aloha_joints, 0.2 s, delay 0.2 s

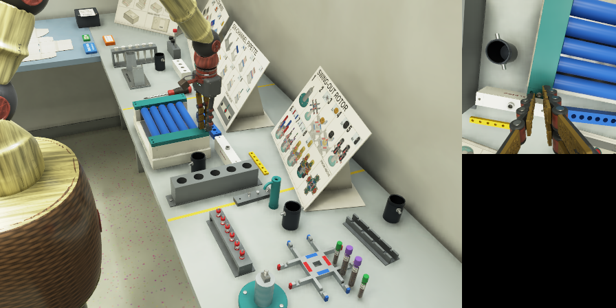R joints -28 33 33 76 0 37 13, 589 302 124, 0 0 -100, -26 97 0, 13. Torso joints 338. Base. Camera 205 -851 886, 31 75 -59, 93 -36 3
[-0.494, 0.580, 0.581, 1.323, 0.002, 0.653, 0.234, 0.10, 0.338, 0.000, 0.000, 0.000]

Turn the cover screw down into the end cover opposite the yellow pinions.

[-0.504, 0.578, 0.583, 1.326, -0.001, 0.651, -0.756, 0.10, 0.338, 0.000, 0.000, 0.000]
